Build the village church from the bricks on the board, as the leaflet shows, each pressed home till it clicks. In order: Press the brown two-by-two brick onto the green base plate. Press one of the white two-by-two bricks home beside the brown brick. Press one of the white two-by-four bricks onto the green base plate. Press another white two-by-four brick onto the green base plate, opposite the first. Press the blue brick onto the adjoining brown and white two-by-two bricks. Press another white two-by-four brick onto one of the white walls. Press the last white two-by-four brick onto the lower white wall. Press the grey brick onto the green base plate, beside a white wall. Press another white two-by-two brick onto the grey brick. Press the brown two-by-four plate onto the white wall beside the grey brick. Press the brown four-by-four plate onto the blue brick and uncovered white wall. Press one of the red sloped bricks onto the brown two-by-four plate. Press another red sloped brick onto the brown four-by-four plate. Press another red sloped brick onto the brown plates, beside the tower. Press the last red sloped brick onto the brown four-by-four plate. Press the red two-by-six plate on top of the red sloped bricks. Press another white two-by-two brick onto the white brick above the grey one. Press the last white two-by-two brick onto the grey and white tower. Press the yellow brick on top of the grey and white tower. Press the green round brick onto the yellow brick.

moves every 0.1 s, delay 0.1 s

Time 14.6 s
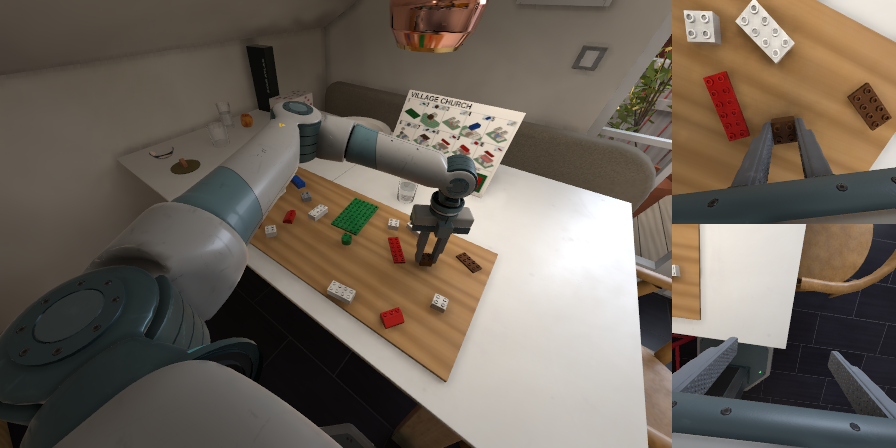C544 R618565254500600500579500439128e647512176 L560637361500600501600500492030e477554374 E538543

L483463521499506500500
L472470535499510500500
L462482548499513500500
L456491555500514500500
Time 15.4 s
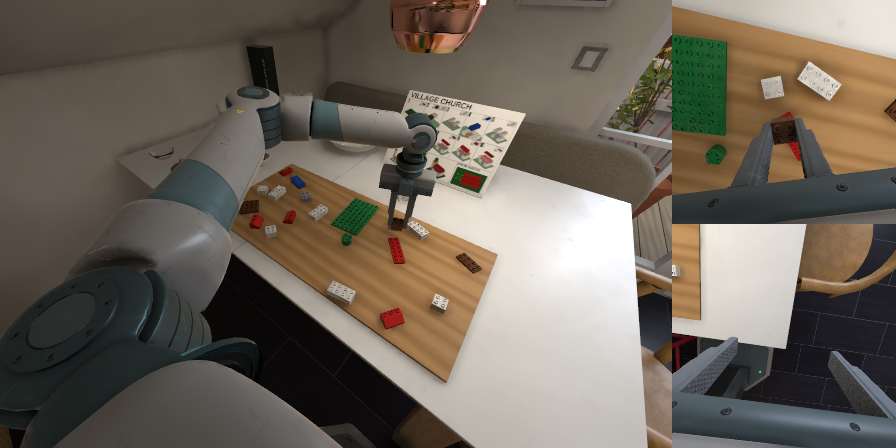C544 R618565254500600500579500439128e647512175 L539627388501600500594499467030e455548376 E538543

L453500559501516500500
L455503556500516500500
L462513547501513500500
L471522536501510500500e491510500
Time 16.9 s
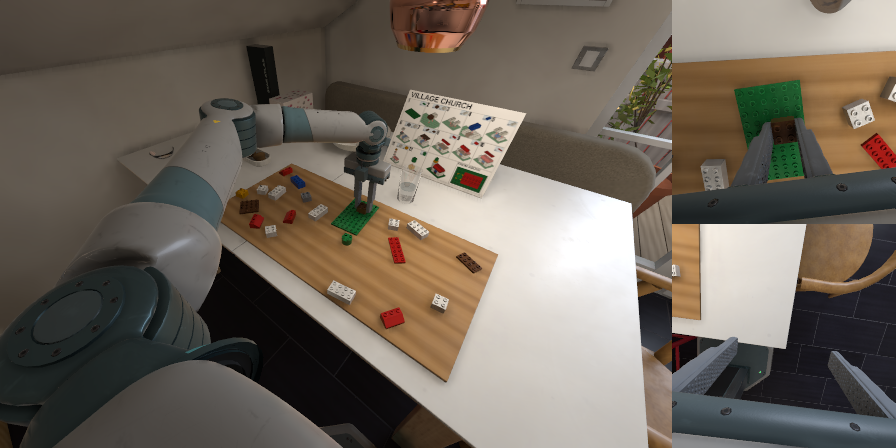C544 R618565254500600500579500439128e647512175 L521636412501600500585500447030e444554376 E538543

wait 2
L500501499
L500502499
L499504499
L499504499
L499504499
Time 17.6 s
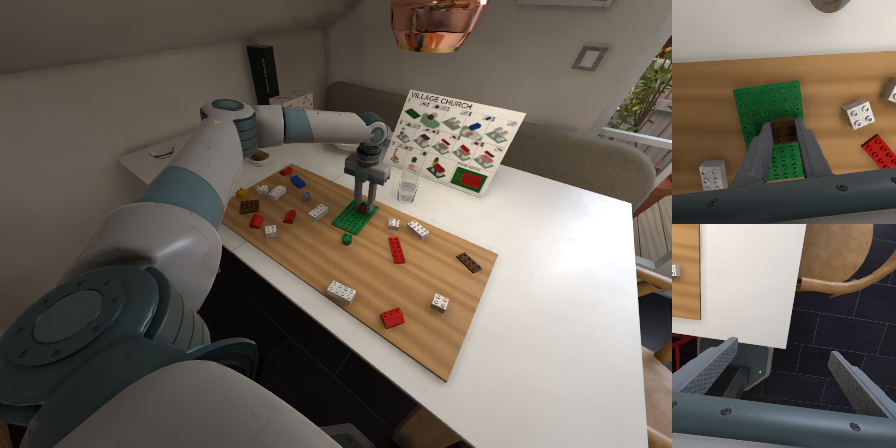C544 R618565254500600500579500439128e647512175 L521636412500600500585500447030e444554376 E538543

L499503499
L499503499
L500503499
L500503499
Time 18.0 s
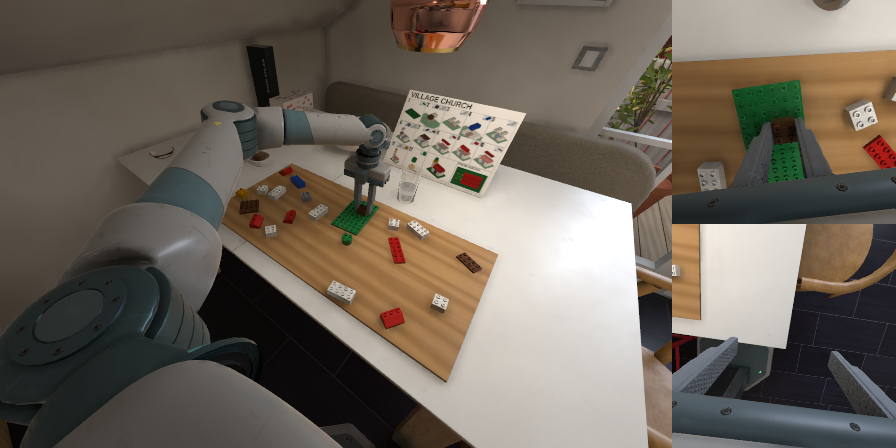C544 R618565254500600500579500439128e647512175 L521638411500600500585500447030e444555376 E538543

L500504499
L500508499
L500511499
hold
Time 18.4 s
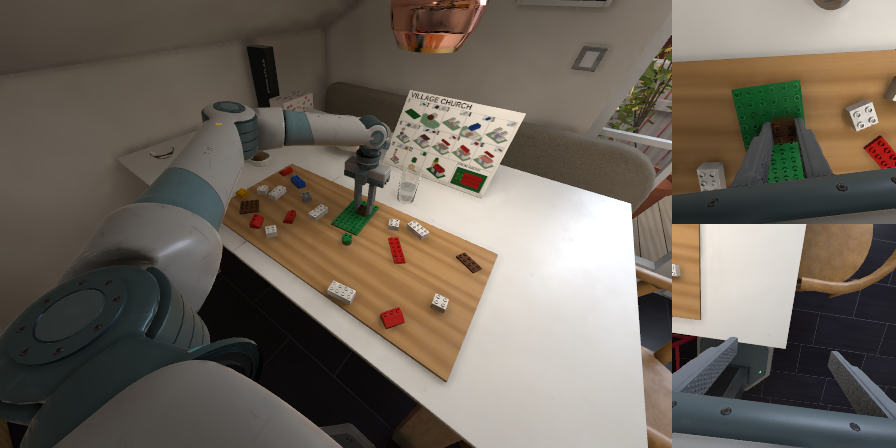C544 R618565254500600500579500439128e647513176 L521638412500600500585500447030e445555376 E538543

hold
L499508499
L499505499499500500500
L499504499
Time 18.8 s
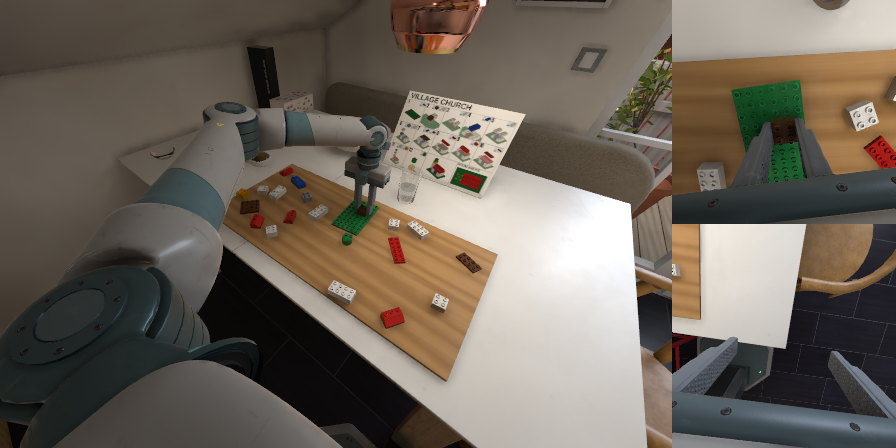C544 R618565254500600500579500439128e647513176 L521638412500600501585500447030e445556377 E538543

hold
hold
hold
L500501499
L500499499
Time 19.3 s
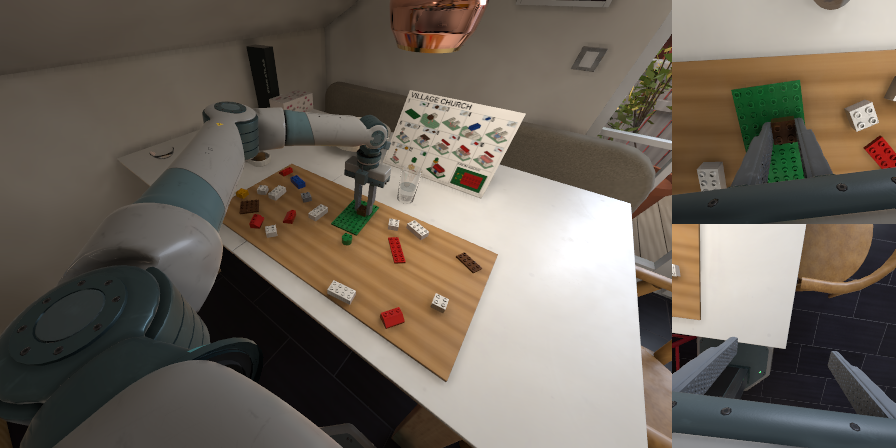C544 R618565254500600500579500439128e647512176 L521638412500600500585500447030e445555376 E538543

L500496499
L499494499
hold
L499495499
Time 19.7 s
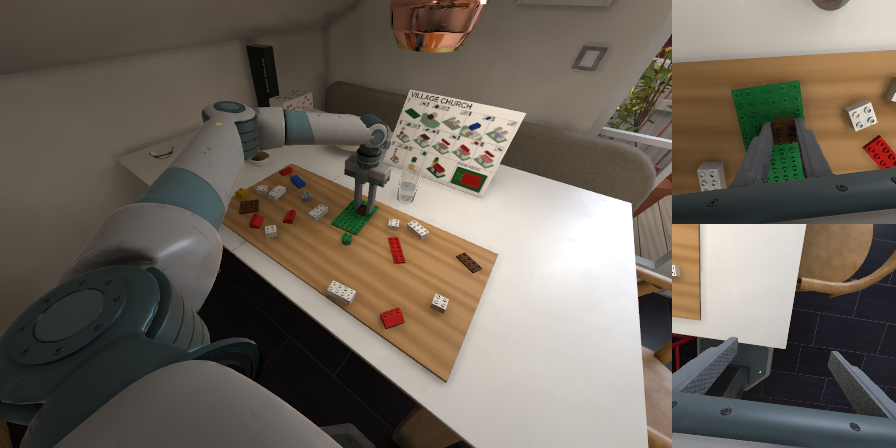C544 R618565254500600500579500439128e647512175 L521637411500600500585500447030e444555376 E538543

hold
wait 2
L499500499
L499502499
L499503499
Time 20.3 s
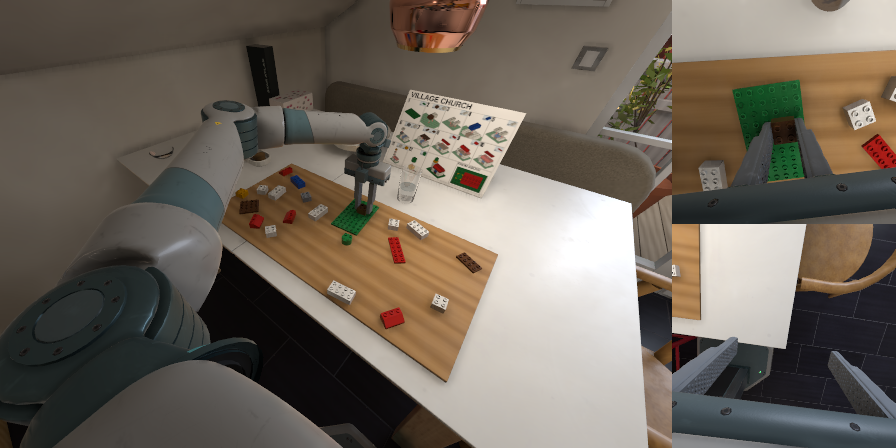C544 R618565254500600500579500439128e647512175 L521637411500600500585500447030e444555376 E538543

L499503500
L499503500
hold
L499503499
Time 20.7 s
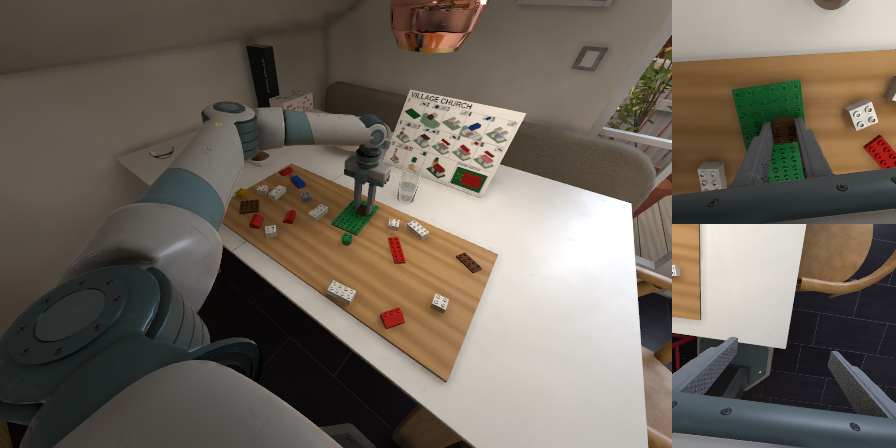C544 R618565254500600500579500439128e647512175 L521638411500600500585500447030e445556376 E538543

L499504499
L499507499
L499510499e503502500
L499510499
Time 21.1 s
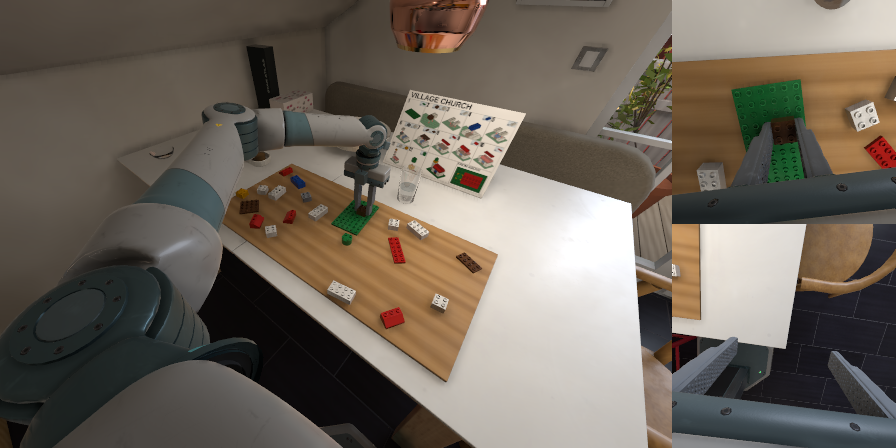C544 R618565254500600500579500439128e647513176 L521639412500600500585500447030e445556376 E538543

hold
L499504499
L499501499
L499500499
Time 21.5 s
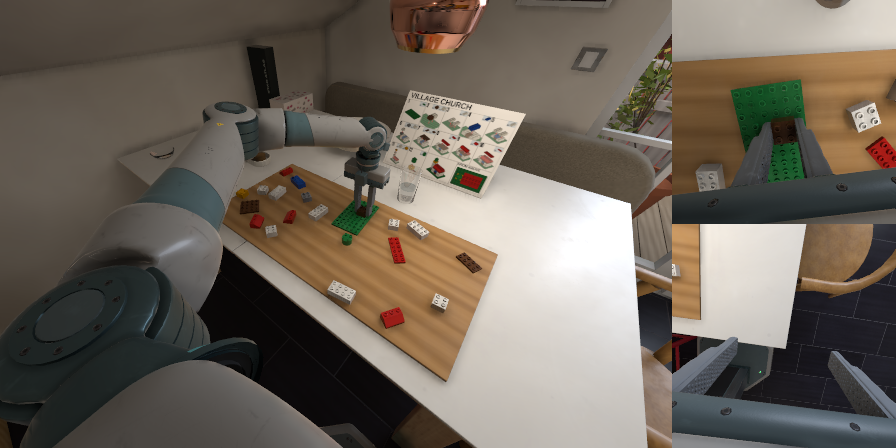C544 R618565254500600500579500439128e647513176 L521639412500600500585500447030e445555376 E538543

hold
hold
L499499499500500500500
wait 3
L500499499500500500510
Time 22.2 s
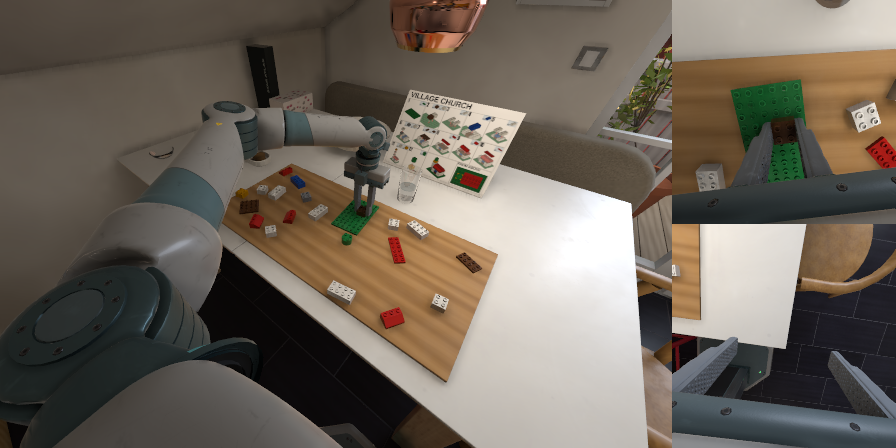C544 R618565254500600500579500439128e647512175 L521639411500600500585500447030e445555376 E538543

hold
hold
L499495499
L499490499
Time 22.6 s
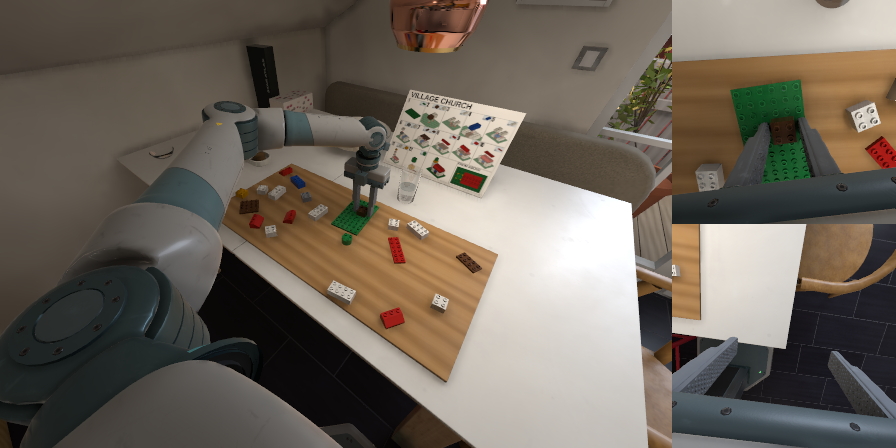C544 R618565254500600500579500439128e647512175 L521639411500600500585500447040e445555376 E538543

L496478498500501500500
L491467497500502500500
L477464493500506500500
L460469488500511500500
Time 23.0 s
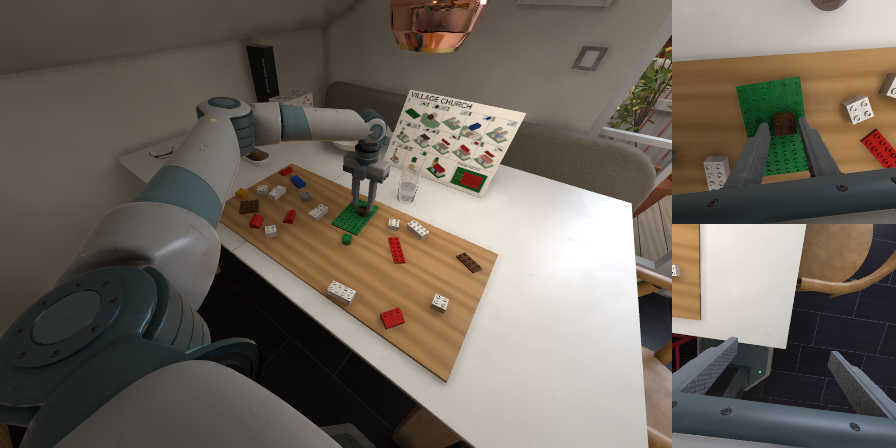C544 R618565254500600500579500439128e647512175 L519633411500600500584500446040e443553376 E538543

L444480483500516500500
L435489481500519500500e437496485
L431496479500520500500e435497481
L430499478499520500503
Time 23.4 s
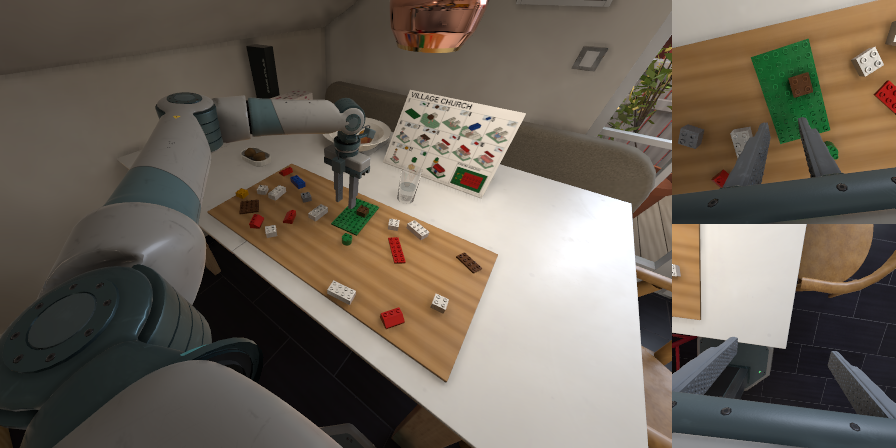C544 R618565254500600500579500439128e647513175 L500626405500600501572500431040e422550371 E538543

L430501478499520500500
L430501478499520501500
L430501478500521501500
L430501478500521501500
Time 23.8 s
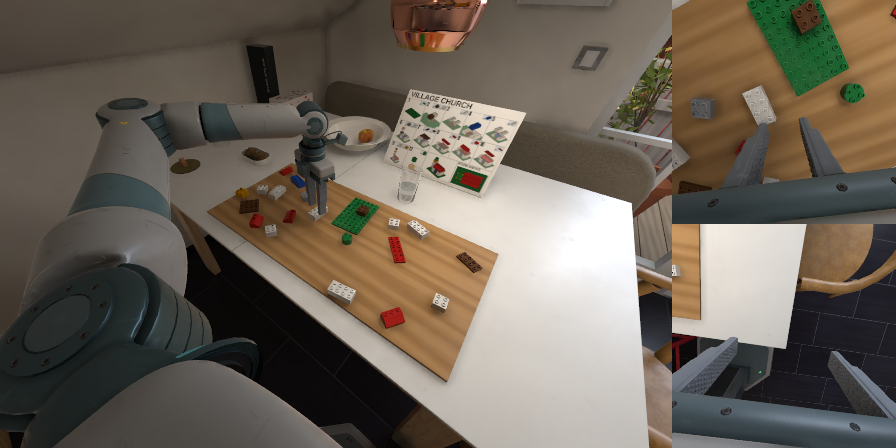C544 R618564254500600500579500439128e647512176 L479626399500600501555500417043e402551362 E538543

L431502478500521500500
L431503478499520500500
L438509480499518500500
L448515483500515501500
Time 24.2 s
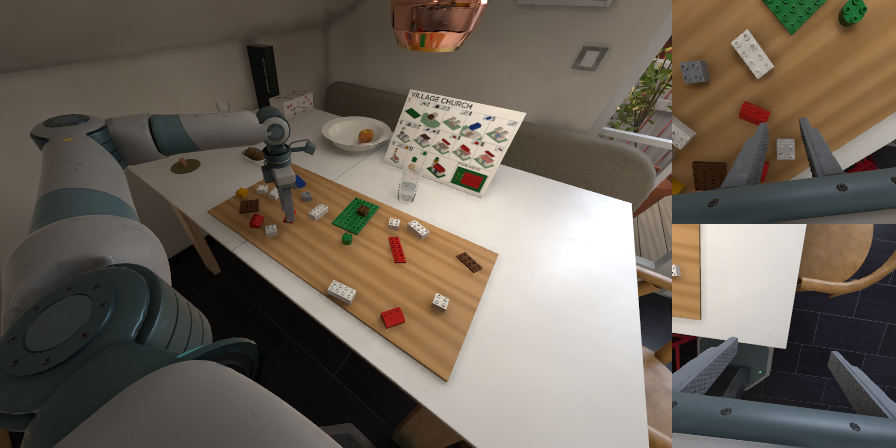C544 R618564254500600500579500439128e647512176 L460627393501600500538500408043e388553352 E538543

L464518488500510501500
L480516493
L491511497
L497506498500501500500
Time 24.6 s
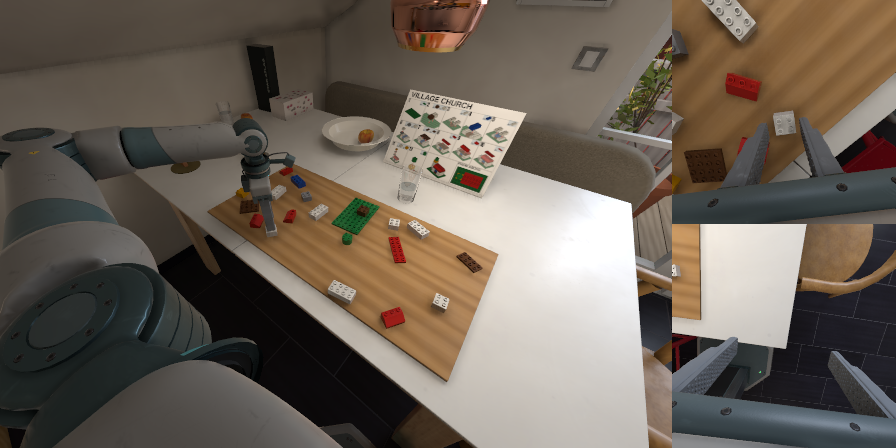C544 R618564254500600500579500439128e647512176 L449633389500600500527500404043e378555343 E538543

L499502499
hold
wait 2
L500502499
L499506498
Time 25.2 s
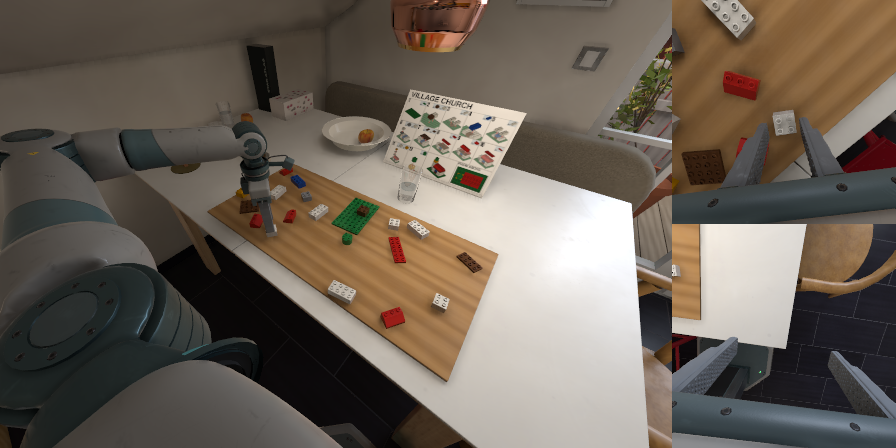C544 R618564254500600500579500439128e647512176 L448634389500600500527500404043e378555343 E538543

L499512498
L499515498
L499515498
L500512499
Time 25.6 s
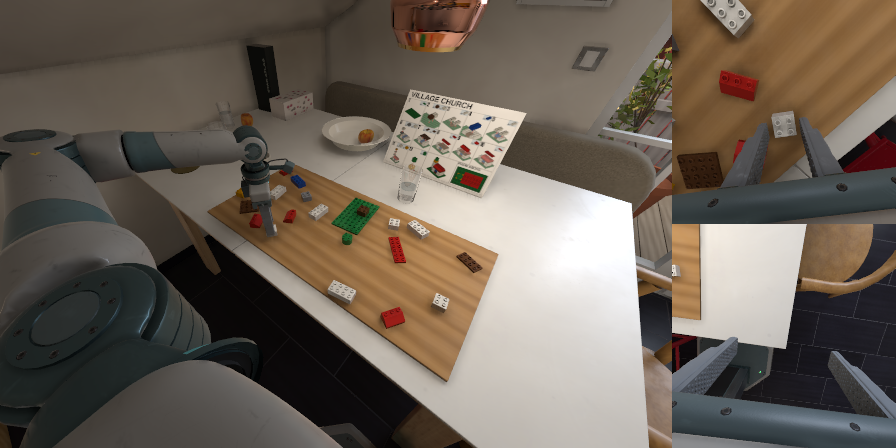C544 R618564254500600500579500439128e647512176 L448637389500600500527500404043e378556343 E538543

hold
hold
L500500499
L500499499500500500460
